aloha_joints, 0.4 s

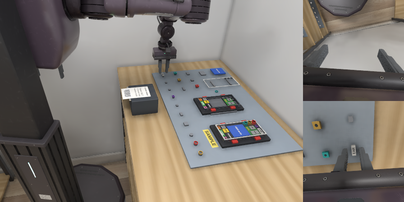R joints 70 77 -89 98 -73 -7 93, 407 -424 45, -1 0 -100, -28 96 0, 24. L joints -28 -5 -12 134 -31 -109 38, 282 122 51, 0 0 -100, 0 100 0, 110. Torso joints 786. Base. Camera -590 -437 588, 80 6 -60, 9 -100 2
[-0.494, -0.079, -0.207, 2.333, -0.532, -1.902, 0.655, 1.00, 1.228, 1.349, -1.557, 1.712, -1.267, -0.116, 1.628, 0.22, 0.786, 0.000, 0.000, 0.000]

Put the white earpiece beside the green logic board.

[-0.494, -0.079, -0.207, 2.333, -0.532, -1.902, 0.655, 1.00, 1.223, 1.335, -1.558, 1.701, -1.260, -0.120, 1.630, 0.22, 0.786, 0.000, 0.000, 0.000]
